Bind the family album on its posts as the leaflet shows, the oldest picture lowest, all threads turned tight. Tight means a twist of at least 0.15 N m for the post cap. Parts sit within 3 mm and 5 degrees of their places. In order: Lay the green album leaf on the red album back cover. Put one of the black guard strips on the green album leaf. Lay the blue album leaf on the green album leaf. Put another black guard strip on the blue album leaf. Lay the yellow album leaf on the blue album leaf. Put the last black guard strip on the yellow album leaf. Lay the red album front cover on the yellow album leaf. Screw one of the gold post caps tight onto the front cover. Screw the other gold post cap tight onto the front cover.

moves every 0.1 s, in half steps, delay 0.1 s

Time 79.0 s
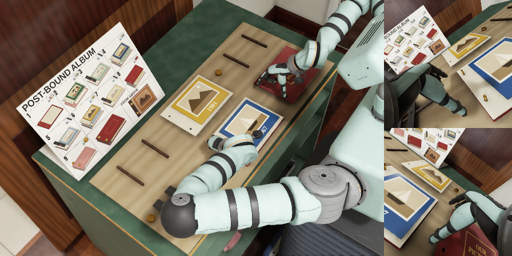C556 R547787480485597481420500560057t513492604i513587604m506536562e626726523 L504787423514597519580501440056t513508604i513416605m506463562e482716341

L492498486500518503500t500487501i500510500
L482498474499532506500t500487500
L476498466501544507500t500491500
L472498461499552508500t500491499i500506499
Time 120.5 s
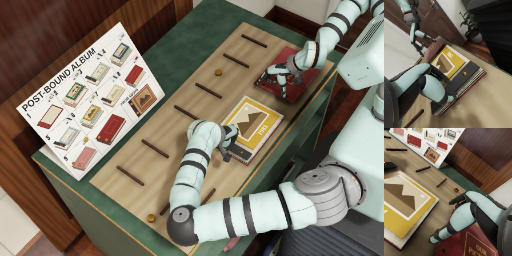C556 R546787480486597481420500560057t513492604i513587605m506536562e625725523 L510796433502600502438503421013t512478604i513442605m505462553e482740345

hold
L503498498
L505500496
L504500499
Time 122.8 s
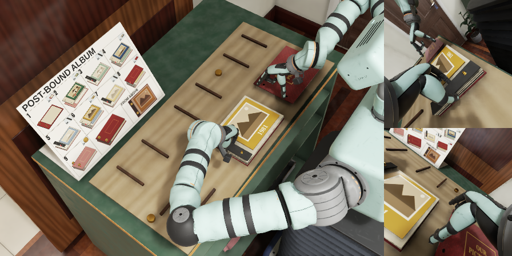C556 R546787480486597481420500560057t513492604i513587605m506536562e625725523 L510796433502600502438503421018t512482605i513440605m505462553e482740345

Lt500503500i499492501m500500505
Li499493500m500500505
Lm500500504
Li500496500m500501504
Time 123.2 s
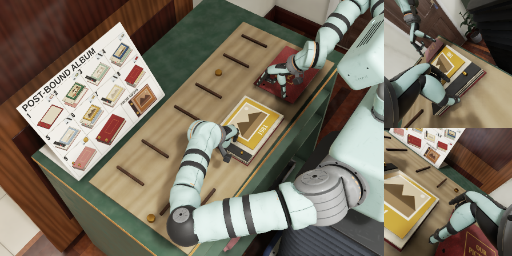C556 R546787480486597481420500560057t513492604i513587605m506536562e625725523 L510796433502600502438503421025t512486605i513434605m505463559e482740345

L502496499i500497500
L502492499
L502482499i500499500
L502470499i500501500
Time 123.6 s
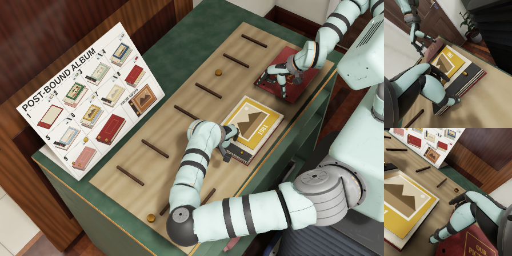C556 R546787480486597481420500560057t513492604i513587605m506536562e625725523 L510795433502600502438503421026t512486605i513431605m505464562e482740345

L502466499i500504500
L502468499i500504500
L503478498
L502490499i500502500
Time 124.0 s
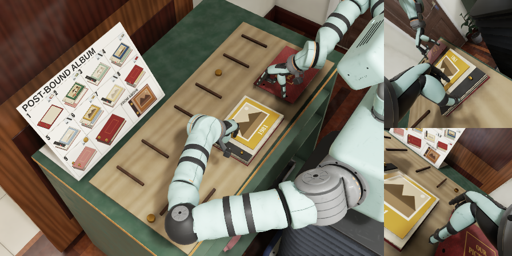C556 R546787480486597481420500560057t513492604i513587605m506536562e625725523 L510789433502600502438503421024t512486605i513435605m505464562e482736344

hold
L502496499
hold
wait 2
R508496507 L508498507499492498500t500505500i500494500
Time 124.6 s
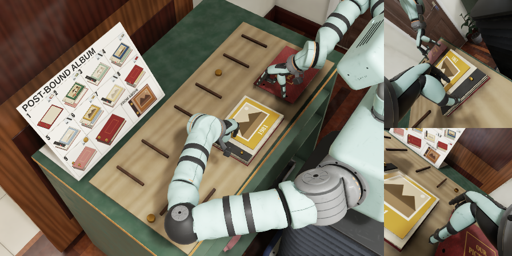C556 R546787480486597481420500560057t513492604i513587605m506536562e625725523 L510788433502600502438503421024t512486605i513436605m505464562e481735344

R515498519 L515496519500480497500t500511500i500489500
R529498534 L525496532501468494500t500516500i500484500
R538498546 L535496541499456493500t500518499i500483499
R542498554 L541494549501450492500i500488499
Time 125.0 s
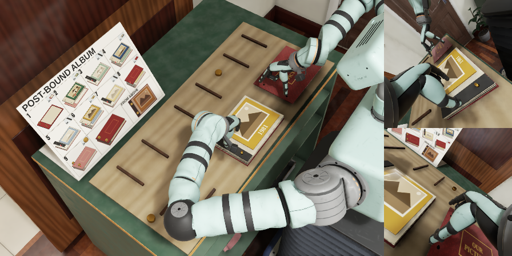C556 R549787485486597481420500560057t513492604i513587605m506536562e631723523 L513788437504600502450504413038t512495605i512426606m505464562e481735347

R544498557 L543494552501448492500
R544498557 L543494552501446492500
R544498557 L543496552501444492500t501501500
R544500557 L542498554504444492500
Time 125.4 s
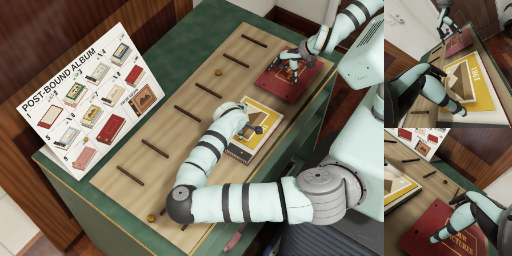C556 R559787497485597481420500560057t513492604i513587605m506536562e647717520 L522788449510599504488505401057t512508604i512413605m505464562e482739358

R545502558500502500500 L543498555504444492500
R549504563 L545502558501444492500
R553508565 L549506560501446492500
R554510567 L551510562501446492500
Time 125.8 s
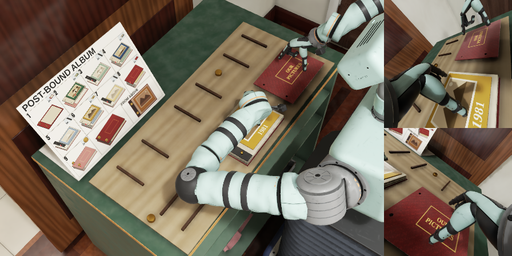C556 R569788511485597481420500561057t513492604i513587605m506536562e659710515 L532788462514599510530505405057t513509604i512414605m505464562e487747376

R553510568 L551512562501446492500
R550510565 L549510560501448494500
R545508558 L546510556501452494500
R536506543 L536506540502462496500
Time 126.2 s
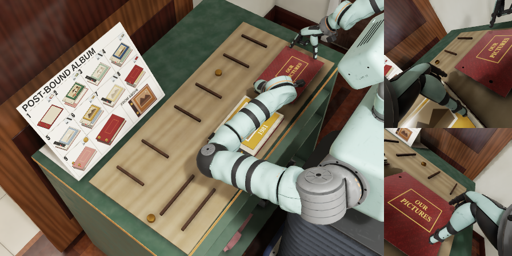C556 R580791527485597480420500561057t513492604i513587605m506536562e665706511 L542791477515598516566502425057t513509604i512414605m505464562e500753397

R522502528 L523502523502476499500
R510498513 L510500510502488499500
hold
L499498496500500500500
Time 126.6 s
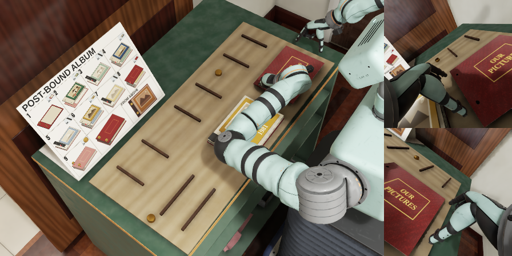C556 R586793534485597481420500561057t513492604i513587605m506536562e666706510 L548792484514597520580500439057t513509604i512414605m505464562e510756405

hold
hold
hold
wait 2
R499496493
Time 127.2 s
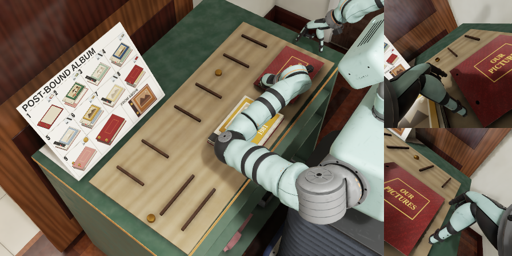C556 R586793534485597481420500561057t513492604i513587605m506536562e666706510 L548792484514597519580500439057t513509604i512414605m505464562e510756405

hold
hold
R499498496
hold
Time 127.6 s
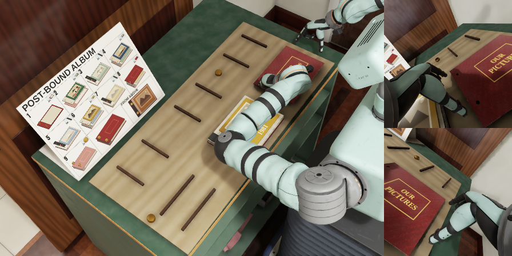C556 R586792534485597481421500561057t513492604i513587605m506536562e666706510 L548792484514597519580500439057t513509604i512414605m505464562e510756405

L500498497
R499508496 L499508496
R499520496 L498520497
R498526494 L499526498
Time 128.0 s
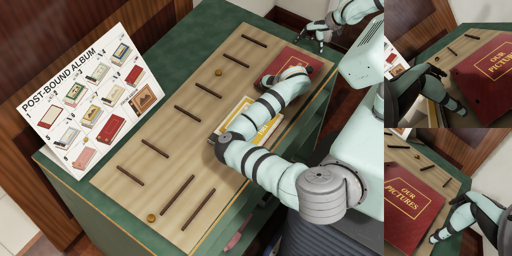C556 R585794534485597481420500561057t513492604i513587605m506536562e666706510 L548794483514597519580500439057t513509604i512414605m505464562e510756405

R498530494 L500528500
R498524494 L502524499
R498516494 L502516499
L502506499
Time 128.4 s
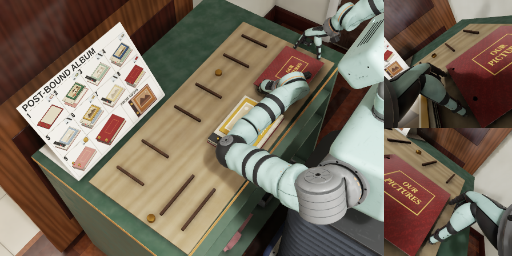C556 R585801533485597480420500561057t513492604i513587605m506536562e664710512 L547801484514597519580500439057t513509604i512414605m505464562e511759404

hold
hold
R498498494 L503496500
R497498492 L505496504e505492509
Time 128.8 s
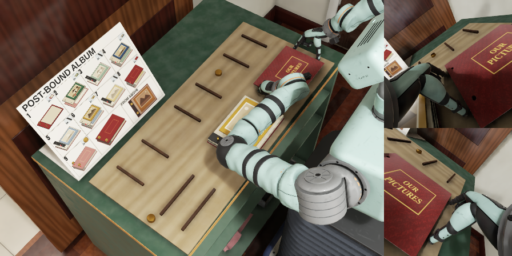C556 R585801533485597481420500561057t513492604i513587605m506536562e663710513 L548801484514597519580500439057t513509604i512414605m505464562e511760404

R497498490 L506496505
R496496488 L506496505
R495494491 L504496502
R497490492 L503490500
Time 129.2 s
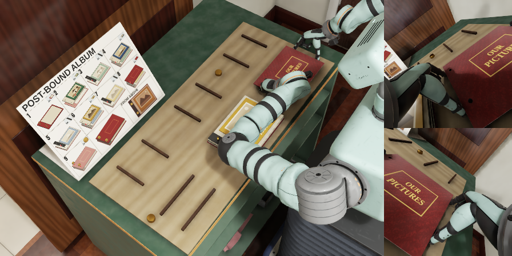C556 R584801532485597481420500561057t512492604i512587605m506536562e663711513 L549801486514597519580500439057t511509604i512414605m505464562e512759406

R497474492500500500500 L502474499
R498460494 L503460498i502500500
R498458494t503500500i502500500 L503456498t503500500
R499464493 L502462499t504499500i502499500
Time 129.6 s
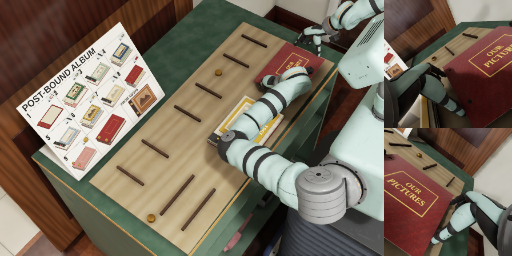C556 R583796531486597481421500561057t510492604i511587604m506536562e664708512 L549796486514597519580500439057t511508604i512414605m505464562e512757406

R498476494t504500500 L502476499i502499500
Rt505499500i503500500
Lt505500501i503500501
R499496496t505499500
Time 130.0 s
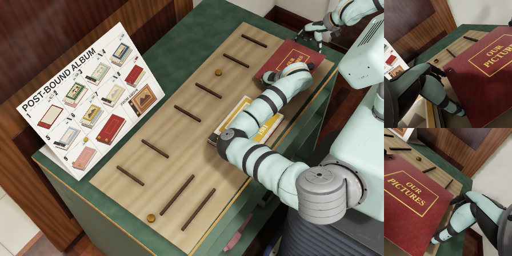C556 R583792531486597481421500561057t511492604i512587604m506536562e666706510 L549792486514597519580500439057t511508603i512413604m505464562e512756407

Rt505500500 Lt506500501
Rt506500500 Li503500500
Ri503500501 Lt506499500
hold
Rt506501500i503500500 Li503498500
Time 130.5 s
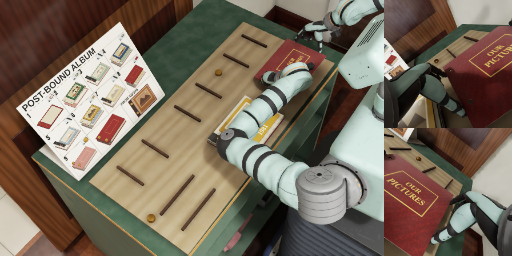C556 R584792531486597481421500561057t512492603i512587604m506536562e666706510 L549792486514597519580500439057t512509604i512415605m505464562e512756407

hold
R494496489t506502500 L501496494i503497500
R487494480t506504500 L493494485t506499501
R476490466 L482490471
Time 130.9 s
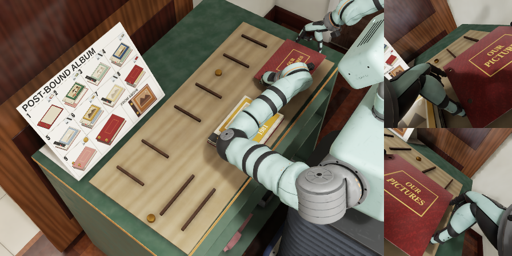C556 R583792531486597481421500561056t512492603i513585605m506536562e666706510 L549792485514597519580500439057t512508603i513413605m505464562e511756407

R464488450t507503500 L470488455499500498500t506499500e465496469
R452488436t507502501i503502499 L460488442e456494456
R446490428 L454490434t506499499e451498444
R444494422e458522528 L452494428500498500500e451502437
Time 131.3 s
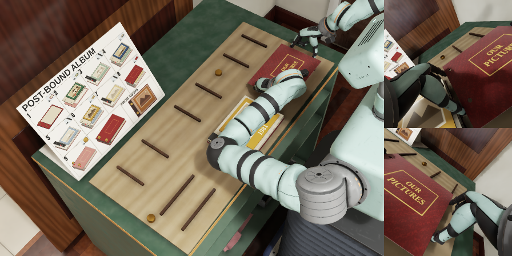C556 R577791522486597481421500561054t513494603i513585605m506536562e663708512 L542790476515597519580500439057t512507604i513412604m505464562e503755399

R443496420497498500500 L451496427t506498500
R442494419 L448496426t508497500
R442496419t506502500i502503499 L448496426
R442496419 L448496426t509498500i502501500
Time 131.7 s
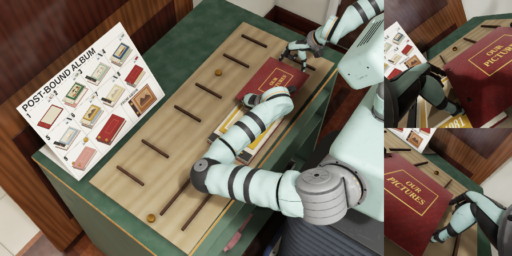C556 R565791506486597480420501560054t513494604i513586605m506536562e654713518 L530790460514597519580500440055t512506603i513412604m505464562e493756382

R443496417 L448496426t509499501i502502501
R442496419 L450498425t508499501
R444498422 L451498427i502503501
R451500427t508500500 L455500436
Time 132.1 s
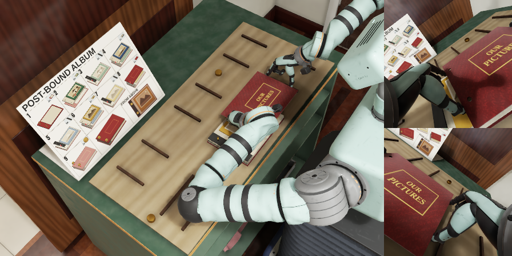C556 R553791490486597480420501560053t512495604i513587605m506536562e637723523 L518790444514597519580500440055t513506604i513412604m505464562e486753361

R459500438i502502499e419530500 L464502447t507499500
R469502453e436522496 L474502460499498498500i502503501
R479504466e452518494 L484504472t507498500i502504501
R486506475 L491504482i502506501
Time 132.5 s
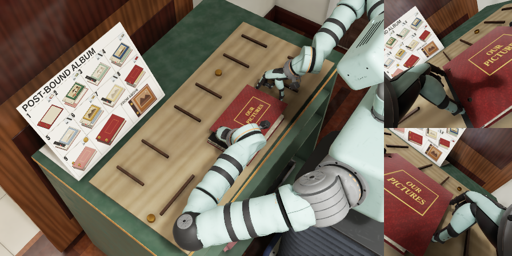C556 R544791478486597480420501560054t512495603i513587605m506536562e621729523 L510791432515597519580500440055t513506604i513413604m505464562e485750344

R491504482t507501500 L497504490i502506502
R493502488 L499502496500500500500i502507502
Li502508502
Rt506500500 Li502509502
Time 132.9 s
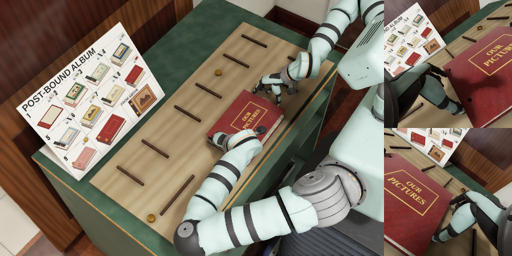C556 R542793475486597480420501560053t512495603i513587605m506536562e616732522 L507792429515597519580499440053t513505604i513416605m505464562e485749340

R501496494 Lt507499500
Ri502502500 Lt506499500i502507502
L506496501i502506501
Rt505500500 Lt505499500
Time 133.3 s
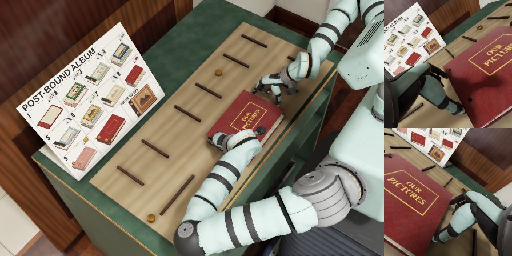C556 R542793475486597480420501560054t512495603i513587604m506536562e616732522 L507792429514597518580499440051t514505604i513421606m505464562e485749340

Lt504499500
Rt505500500i501500500
Lt503499500
R502498493 L506500501
R507502492502502503500i502499501 L507504502503502500500
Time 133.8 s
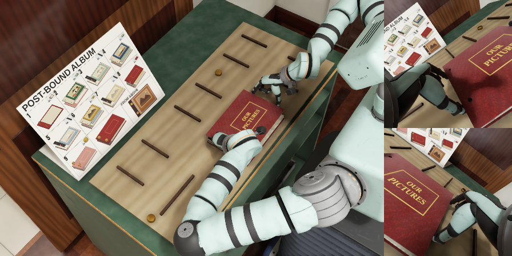C556 R542793475486597480420501560054t511496603i512588604m506536562e616732522 L507792429514597519580499440050t513505603i513423606m505464562e485749340

R507504492 L508506501504504502500
R504504495 L508506501i501503501
R502504493 L506504501
R502502493i502499501 L506500498t504499500
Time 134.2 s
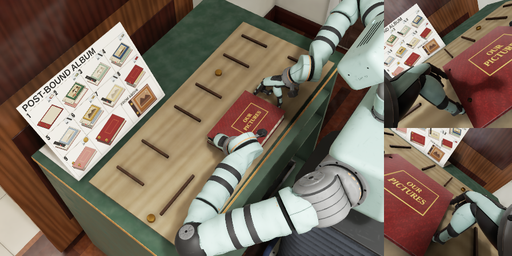C556 R543794474485597481421499561054t511495603i512587604m506536562e616733522 L508794429514597520579501439050t513505603i513422606m505464562e486750339

L507498499
R502498496 L507498502t504499500i502503500
R502498499i503499501 L506498505i502502500
R498498501 L504498505t505499500
